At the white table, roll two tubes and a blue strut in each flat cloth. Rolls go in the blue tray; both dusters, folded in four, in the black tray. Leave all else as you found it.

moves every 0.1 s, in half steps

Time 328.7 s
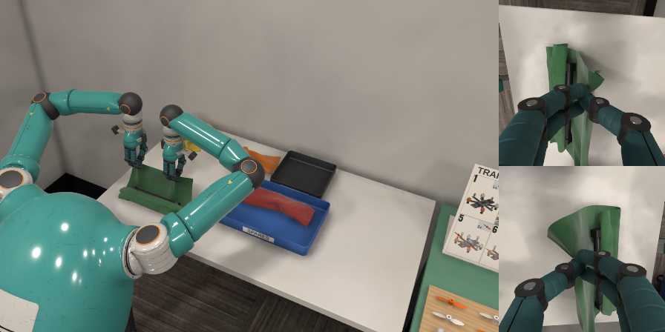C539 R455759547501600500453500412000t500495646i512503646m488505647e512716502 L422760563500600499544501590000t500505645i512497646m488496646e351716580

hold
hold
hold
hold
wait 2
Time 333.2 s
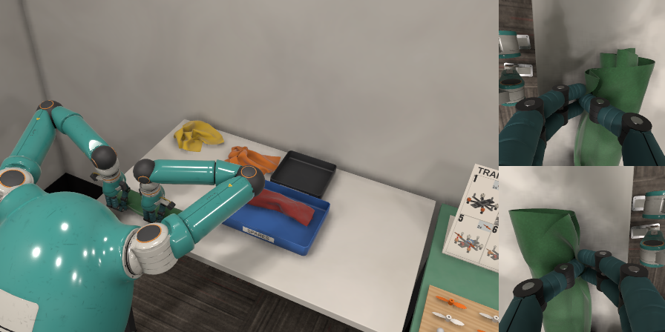C539 R443783523507599515453517414000t500494645i512505646m488506646e513724504 L410785538508599515543483589000t500506644i512495646m488494646e352725581

R498502493t500487500i500514501m500512501 L498502493t500514501i500486501m500487500
R497500495t500494501i500506501m500505501 L498500493t500506501i500494501m500494501
R497498495t500488500i500511500m500512500 L497498495t500511500i500489500m500489500e502492499
R497496495t500497500i500503500m500503500e498490501 L497496495t500503500i500496500m500496500e503490497
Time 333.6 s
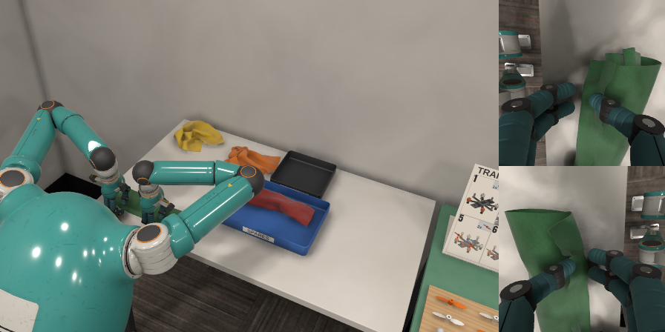C539 R442784521507599515452517414016t500483646i512516647m488516647e512725504 L410785536508598516543483589017t500518646i512484646m488484647e353724581

R497492497t500492500i500508500m500508500 L497492495t500507500i500492500m500492500
R498486499t500497500i500503500m500503500 L499486498
R500482500t500493500i500507500m500507500 L500482500
R502476501t500497500i500503500m500503500 L501476502
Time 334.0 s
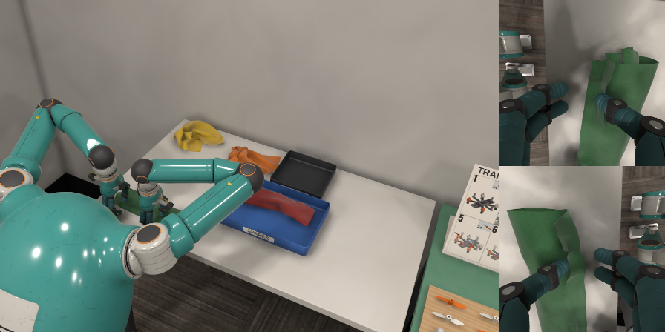C539 R442781521507599515453517414029t500476646i512522647m488522647e512722504 L409782536508598516543483589030t500524646i512477647m488477647e353722581

R503470505t500495500i500506500m500506500 L503472505
R504470507 L502470507
R503482505 L503480505
hold
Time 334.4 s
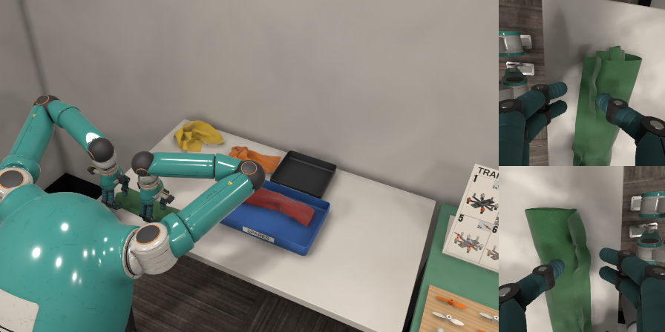C539 R443776522507599515452517414038t500472646i512527647m488527647e512719503 L410777537508598516543483589032t500525646i512476647m488476647e352719580

R500500500
hold
R498498501t500496500i500503500m500504500 L498500501
R496496507t500488500i500512500m500512500 L492496506
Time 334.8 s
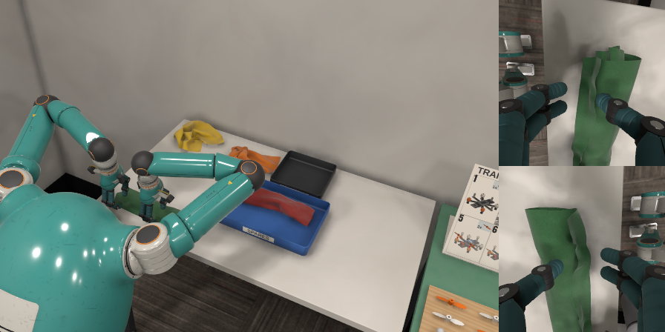C539 R442775522507599515452517414043t500469646i512530647m488530647e512719503 L410776537507598516543483589032t500525646i512476647m488476647e351719580

R494494513498500501500t500484500i500515500m500515500 L485492515498502501500
R491494518495500503500 L481490522495502503500
R490494520493500502500 L480488527495502505500
R489494524493500502500 L479488531495504505500
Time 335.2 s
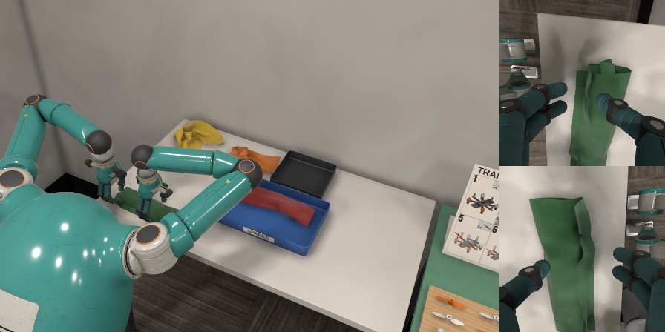C539 R440774526506599512452513413071t500455646i512543647m488543647e511719504 L406774542505599512545487588032t500525646i512476647m488476647e344719580

R488494526493500502500 L478488533493504502500
R487496525493500504500 L477488537493504502500
R486498527493502504500 L476488539495504505500
R486500527495500503500 L480488540495504505500e459494490
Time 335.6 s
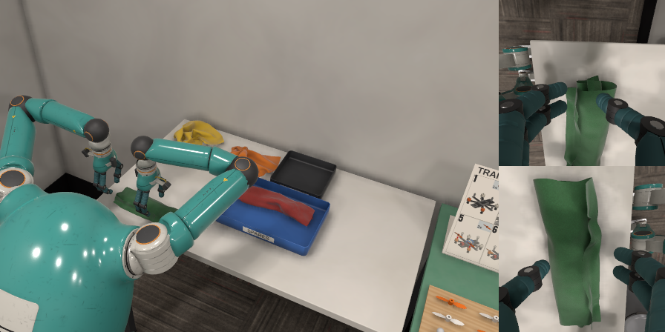C539 R437773531503600506451507413071t500455646i512543647m488543647e508720508 L401772550503600507548492587032t500525646i512476647m488476647e333719579

R486504527496500501500 L482490541495502503500
R486506527495500503500 L484490541495502503500
R487508525495500503500 L485492539495504503500
R487508523 L489492538495504503500
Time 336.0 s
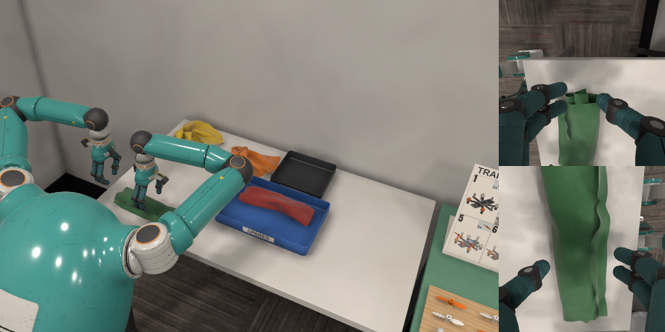C539 R434774537502600502452503412071t500455646i512543647m488543647e504721511 L398770559502600503550497586032t500525646i512476647m488476647e325719577

R488508521498500501500 L490494537495504503500
R489508518498500501500 L491496531
R492508514498500501500 L495498526498502501500
L498498514
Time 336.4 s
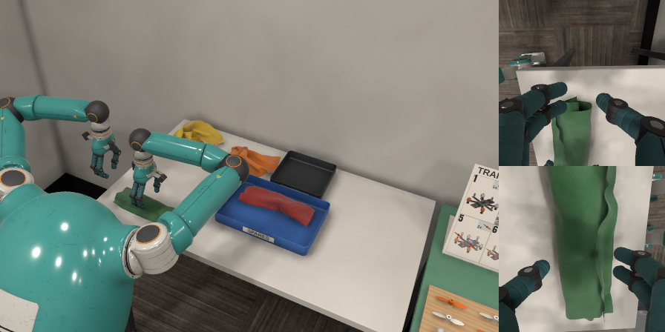C539 R432776540501600500452501412071t500455646i512543647m488543647e502723514 L396769565500600500552500586032t500525646i512476647m488476647e322720576

R499502502
L500500500
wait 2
R501506504498500501500
R504512507
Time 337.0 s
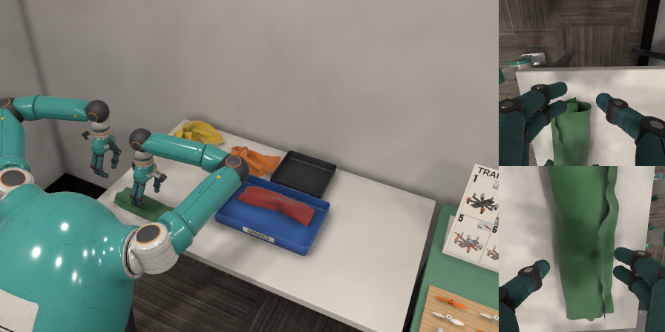C539 R432776541501600501452501412071t500455646i512543647m488543647e502724514 L396769565500600500552500586032t500525646i512476647m488476647e322720576

R504518507497500503500
R504520507497502503500
R503524505
R499524502498500499500
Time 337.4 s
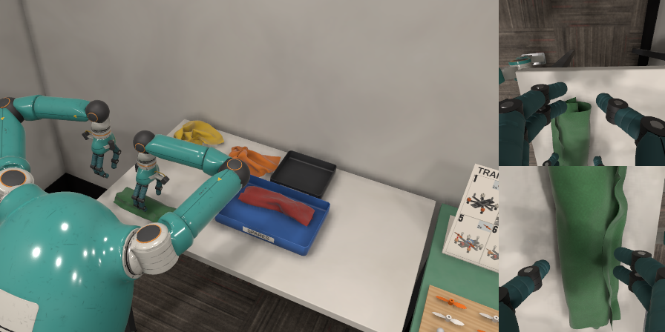C539 R433781542498600498451497413071t500455646i512543647m488543647e502727514 L396769565500600500552500586032t500525646i512476647m488476647e322720576

R498520499
R500516500e500500500
Re502500499
hold
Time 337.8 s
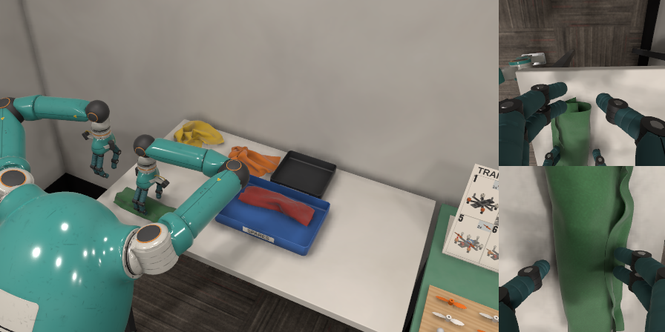C539 R433784542499600497451497413071t500455646i512543647m488543647e502728514 L396769565500600500552500586032t500525646i512476647m488476647e322720576

R500500500
hold
R500502500
R500504500
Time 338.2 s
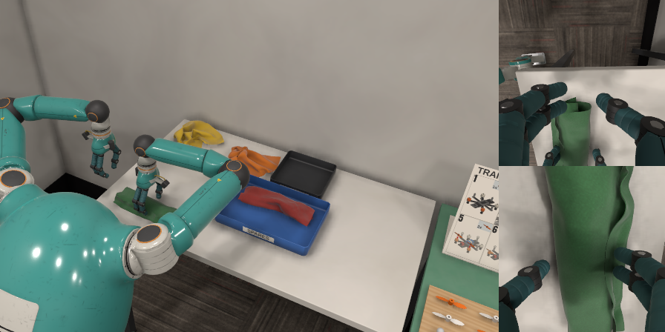C539 R433784542499600497451497413071t500455646i512543647m488543647e502728514 L396769565500600500552500586032t500525646i512476647m488476647e322720576

R500508500
R500510500
R500510500
R498508499
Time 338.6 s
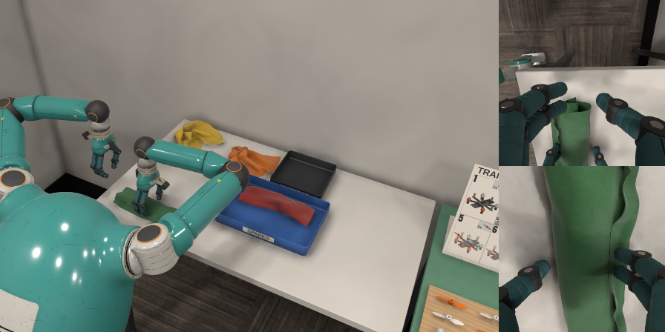C539 R433786542499600498451497413071t500455646i512543647m488543647e502729514 L396769565500600500552500586032t500525646i512476647m488476647e322720576

hold
R500506500
hold
R500504500
Ri500501500m500501500
hold
hold
Rt500501500
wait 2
R499504498t500505500i500495500m500495500
hold
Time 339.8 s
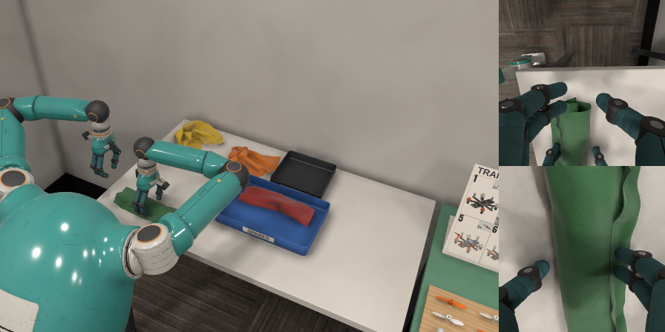C539 R433786542499600498451498413072t500455645i512544647m488544647e502729514 L396769565500600500552500586032t500525646i512476647m488476647e322720576

R497504495m500495500
R497504495t500505500i500495500m500495500
R497504495t500505500i500495500m500495500
R497504495t500505500i500495500m500495500
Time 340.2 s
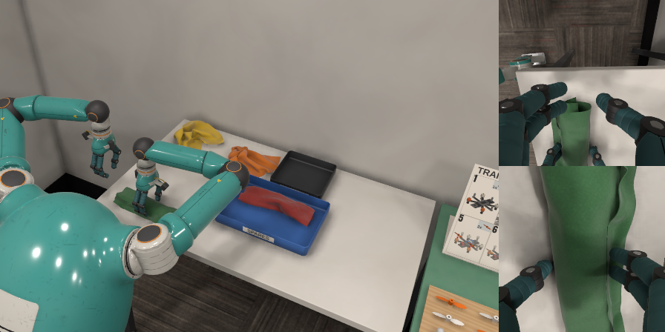C539 R433786542499600498451498413062t500458645i512538647m488538647e502729514 L396769565500600500552500586032t500525646i512476647m488476647e322720576

R497504495t500505500i500495500m500495500
R497504495t500505500i500495500m500495500
R497504495t500505500i500495500m500495500
R497504495t500505500i500495500m500495500
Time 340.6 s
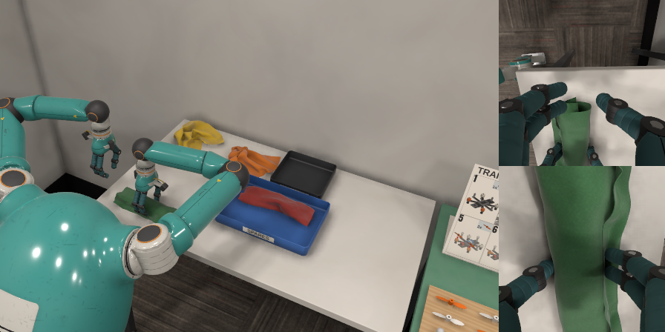C539 R432786541499600498451498413054t500462645i512533647m488532647e502729514 L396769565500600500552500586032t500525646i512476647m488476647e322720576

R497504495t500505500i500495500m500495500
R497504495t500505500i500495500m500495500
Rt500505500i500495500m500495500
Rt500505500i500495500m500495500
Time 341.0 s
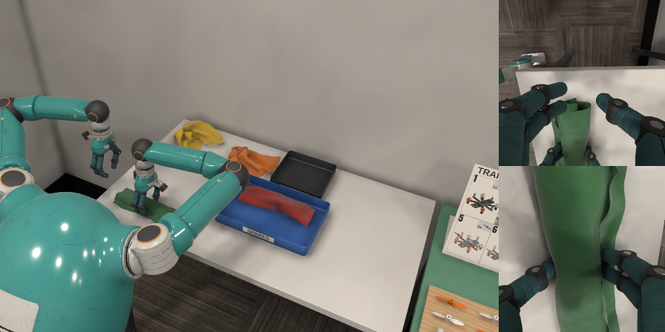C539 R432786540499600498451498413047t500464645i512528647m488529647e502729514 L396769565500600500552500586032t500525646i512476647m488476647e322720576

Ri500494500m500494500
hold
Rt500501500i500494500m500494500
Ri500493499m500493499
Rt500501500i500493499m500493499
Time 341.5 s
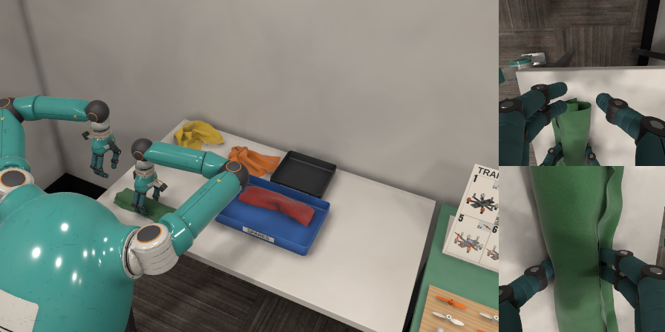C539 R432786540499600498451497413046t500462646i512525648m488526647e502729514 L396769565500600500552500586032t500525646i512476647m488476647e322720576

Rt500501500i500493499m500493499
Rt500504499i500495498m500495498
Rt500512498i500491497m500491497
Rt500519496i500486495m500486495
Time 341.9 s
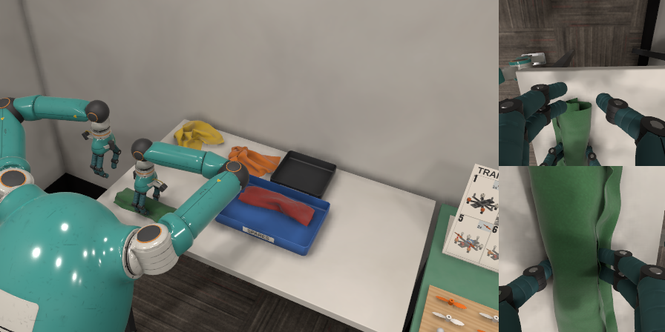C539 R432786540499600498451497413045t500462645i512523647m488524647e502729514 L396769565500600500552500586032t500525646i512476647m488476647e322720576

Rt500521495i500485495m500485495
Rt500519496
Rt500515497i500488498m500489498
R500502500t500512497i500490498m500490498
